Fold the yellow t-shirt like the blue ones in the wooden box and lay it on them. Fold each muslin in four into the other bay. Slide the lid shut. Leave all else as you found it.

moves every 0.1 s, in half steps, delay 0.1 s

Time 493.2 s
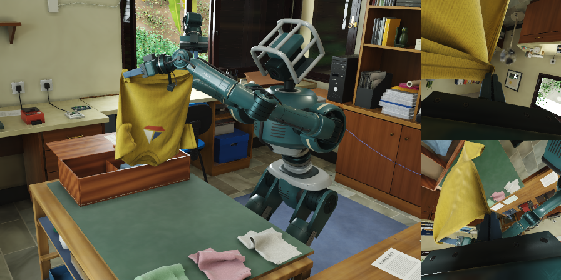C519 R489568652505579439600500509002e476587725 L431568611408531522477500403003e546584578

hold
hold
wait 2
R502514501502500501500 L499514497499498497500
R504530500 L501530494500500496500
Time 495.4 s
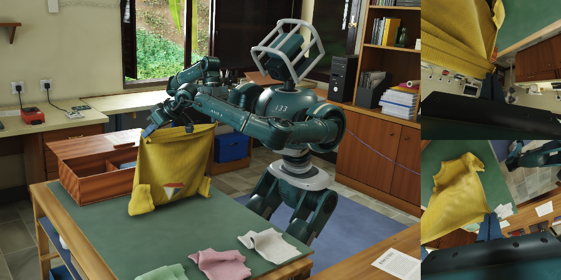C519 R513616620512592463595500531002e470596696 L453616578439574528457499410003e558601554

R534556455506490501500 L532556454488508485500
R534556455505492503500 L533556452488508485500
R532556454504492502500 L533556452488510485500
R532556454504492502500 L531556453488510485500
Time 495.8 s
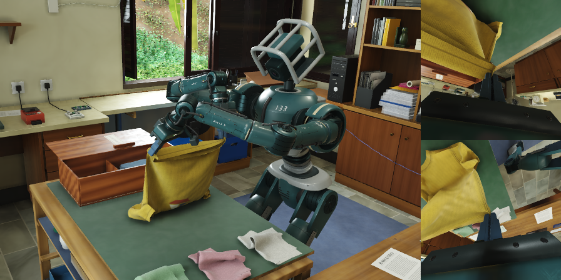C519 R520626611513594468593500537002e470598686 L459626569448582526451496413003e560604551

R531558455504492502500 L530558454486510484500
R531558455504492502500 L531558455486512484500e505506494
R531560457504492502500 L531560455485512486500
R531560457504492502500 L531560455486512488500
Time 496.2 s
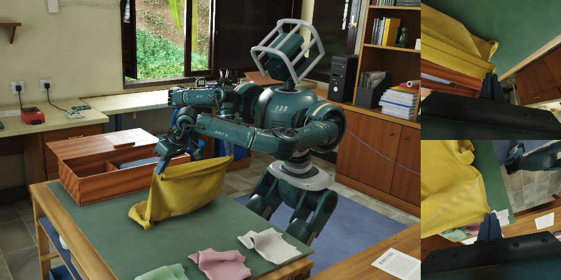C519 R526639601513595471591500542002e473603674 L466639559460589521443494418003e562606549

R531560457504492502500 L531560457486514488500
R531558455504492502500 L529558456484514487500
R531558457502492501500 L530558454484512487500
R531558455501492503500e526520457 L531560455486512488500
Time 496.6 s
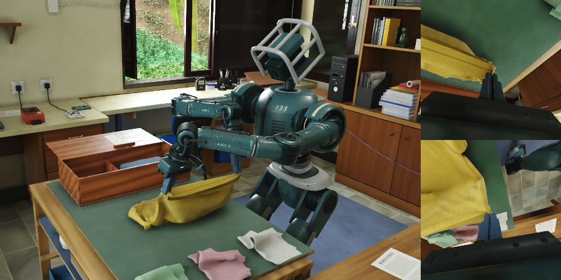C519 R534653591514596476588500548002e480611660 L473654548471595513434490426003e564611547

R531558455501492503500 L532558454485512490500e512514490
R532556454500494500500 L532556454485512490500e513512491
R532556454498494499500 L532552454487510491500e513514491
R532556454500494500500 L533556452487510491500e513518491
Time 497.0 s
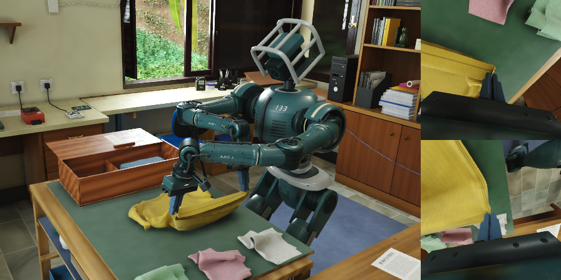C519 R540664582514596477585500552002e485614653 L479664539479598506428488432003e566613546

R535552453500496500500 L533554452487510491500
R535550453498496499500 L534552450486508493500
R532548454497496501500 L532548454488508494500
R528542458 L530542459490506493500
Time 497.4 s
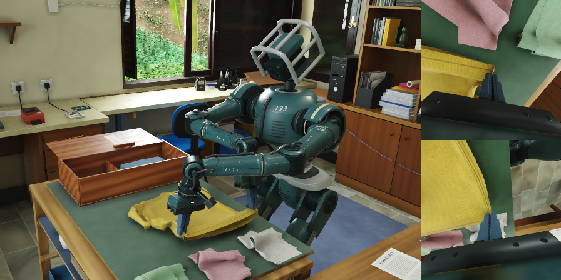C519 R548677571516596477583500556002e496622642 L488678527486599496422486439003e570619544

R522532469500498500500 L523532467494504495500
R515522479 L516522477495504497500
R508512488 L508510488
hold
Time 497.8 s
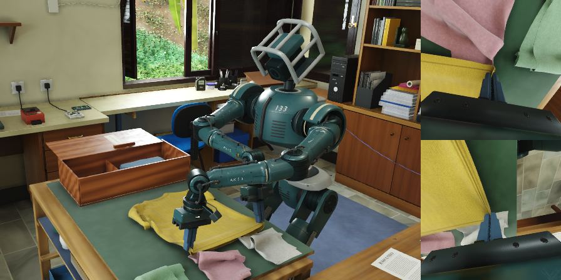C519 R553684564516596478582500557002e502625638 L492684521489599492419486443003e571621543

hold
R500498500 L499500502
hold
R500500500500498500500
R502502501 L500502500
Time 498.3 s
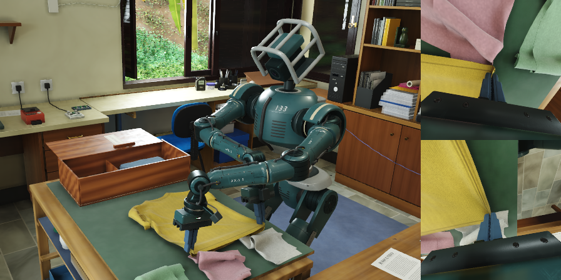C519 R553684564516596477582500557002e502625638 L492684521489599492419486443003e571621543

R504506502502500501500 L504506502
R507510504 L505510503501500498500
R507512504502498501500 L505510503
R507510504504498502500 L504510504501500498500
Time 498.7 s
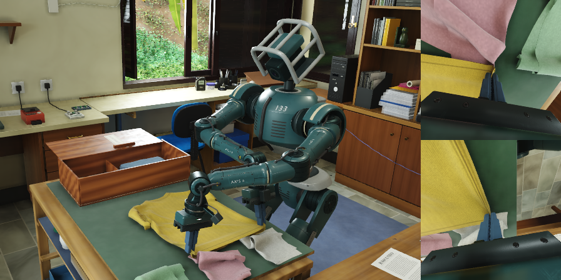C519 R554686565515597479582500558002e503626638 L493686522489599492419487443003e572621543

R506510505504498502500 L505510503
R504508504 L505508503501500498500
L502504501
hold
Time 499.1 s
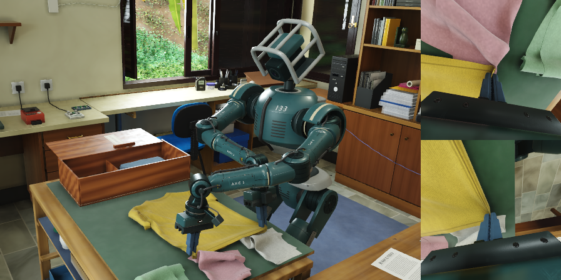C519 R555687566514597480581500558002e504626637 L494687522490599493419488442003e572622543

hold
hold
R500500500500500500522 L500500500500500500521
hold
hold
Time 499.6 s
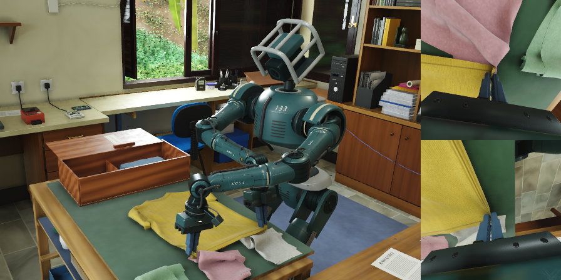C519 R555687566514597480581500558013e504626637 L494687522490599493419488442014e572622543

hold
hold
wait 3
R500484500 L498484499
R501464503 L496466498502502501500
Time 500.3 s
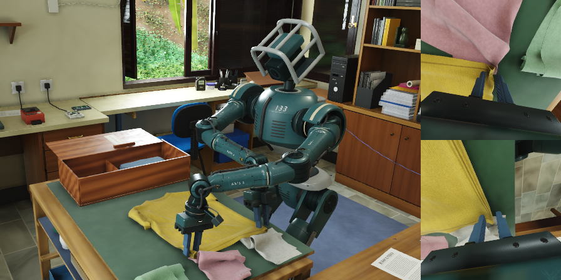C519 R555687566514597480581500558024e504626637 L494687522490599493419488442024e572622543

R498448508 L497446496503502499500
R493440514502502501503 L499438497502500496503e496462500
R483438525e474458512 L504434500502500496500
R473444536504500502506e464460522 L510434503504500497503
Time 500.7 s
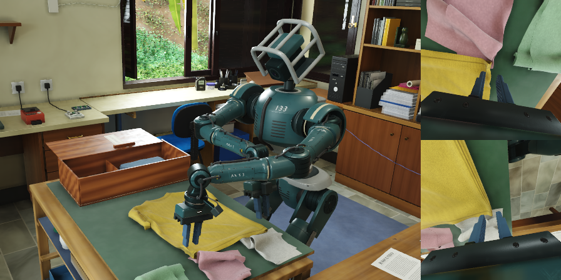C519 R554677567514597480582500558024e502621638 L493677522491599494419489443027e571617542

R461450550505500503500 L519436503504500497500
R451454561505500503506 L528440507502500496504
R443458570504500504500 L535446511502500496500
R437464576506500505503 L538452514504500496500
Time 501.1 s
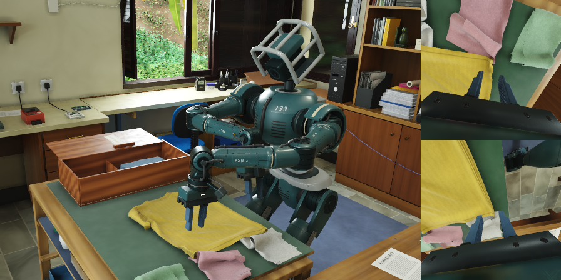C519 R546666577512598483582500558036e492614645 L497663522493600496418492443034e575610540

R436470578509500505500 L540460518504500496500
R437476576509500505500 L543468522503500495500
R441482569507500504500 L546476528502500496500
R445486564507500504500e464484562 L550484534502500496503
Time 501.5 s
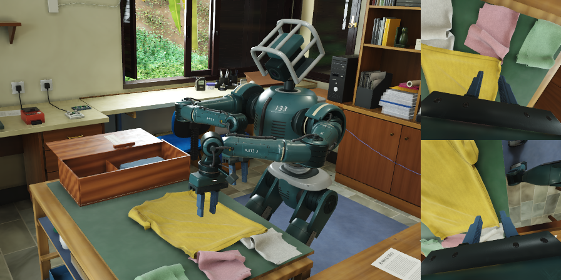C519 R531658596508599487582501558039e479610662 L507654527497600498418496443034e585606535

R447490561507500504500 L558490545504500497500
R448492559506500505500 L567492554504500497500
R451494558509500505500 L574494562502500496500
R455494554507500504500 L577496566502500496500e559496489
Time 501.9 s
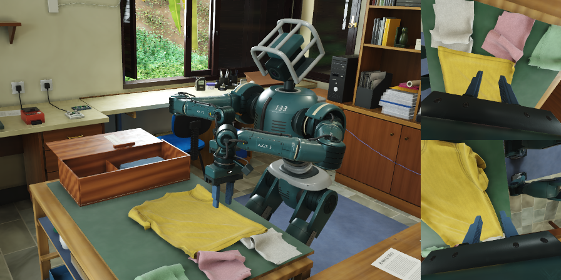C519 R521656607505599491582501558039e474608672 L518651535498600499418497443037e594606533

R460496543507500504500 L575500565504500497500e560494492
R469500534506500505500 L571502563
R474506525506500505500 L566512560
R478512520505500503500 L561526557
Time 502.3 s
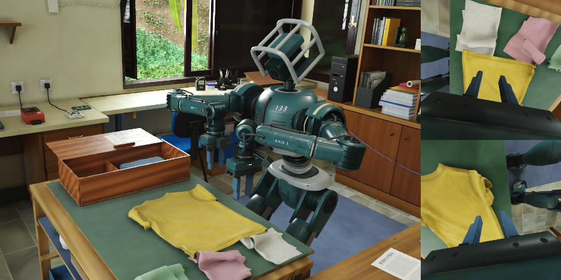C519 R513655617502600496582500558039e471607682 L535651549499600500418499443037e608606531

R483516516505500503500 L553534554
R487518512 L547538548
R492516507504500502500 L535532538
R496514503 L524524528
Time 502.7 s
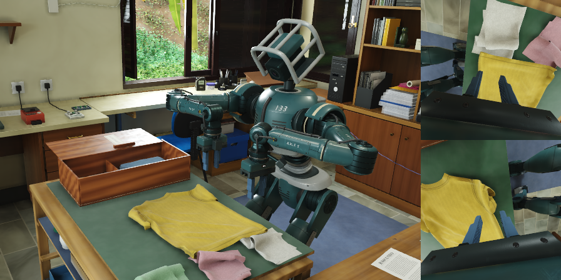C519 R509659621500600499582500558039e470609685 L548658562499600500418499443037e617610530

R498508499 L511512514
L504506504
hold
L500500500
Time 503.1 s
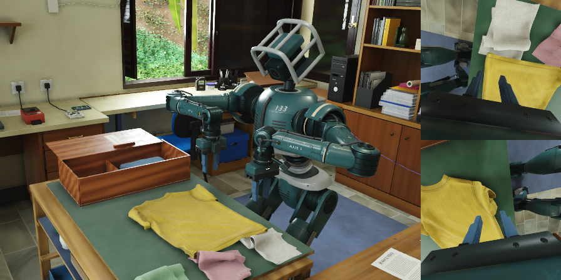C519 R508660621500600500582500558039e470609685 L550661564499600500418499443037e618610531

R499500502
R500506504 L500506500
R500514509499500502495 L501516503
R498522513 L503526504
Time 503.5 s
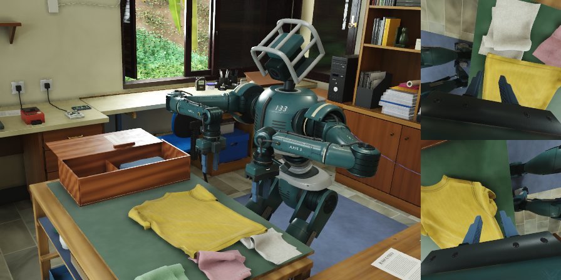C519 R508662622499600500582500558038e470610686 L550662564499600500418500443037e618611531

R496528516500500500493 L502534505501500498500
R497536519 L502540505
R497540519500500500497 L502542505
R499540515e498514517 L503542504e497510501
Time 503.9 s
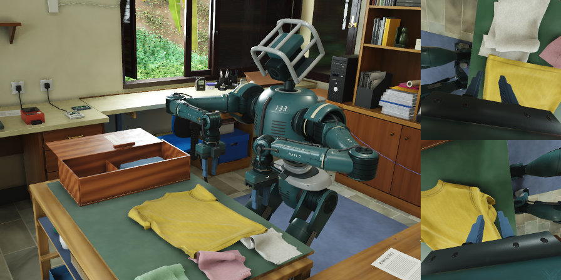C519 R508668625499600500582500558028e469612688 L550669565500600501418501443037e617613531

R498540513 L503540504498500499500e498506499
R499542511 L501540503
R501542507 L501540503
R499540502 L499540502
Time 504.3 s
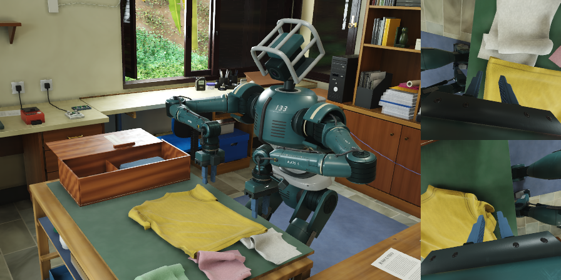C519 R508677628499600500582501558028e469616691 L551678566501600500418501443037e617616531

R500542500 L499538502
R500540500 L500534500
R500534500 L500530500
R497526501 L500524500
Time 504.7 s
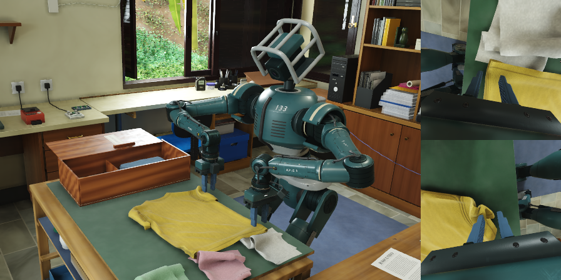C519 R508686628499600500582500558028e469622691 L551687566501600500418501442037e616620531

R498520499 L500516500
R500510500
R502504501
hold
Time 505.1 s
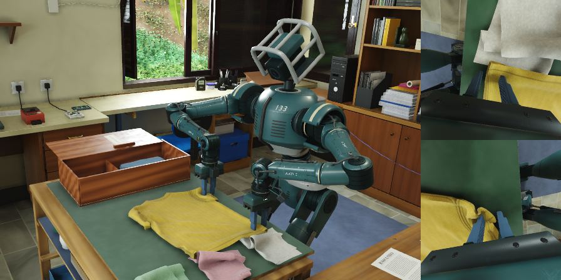C519 R508689628499600500582501558028e470623691 L551689566501600500418500443037e616620531

hold
L500502500
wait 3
R500500500500500500492 L500502500500500500490
hold
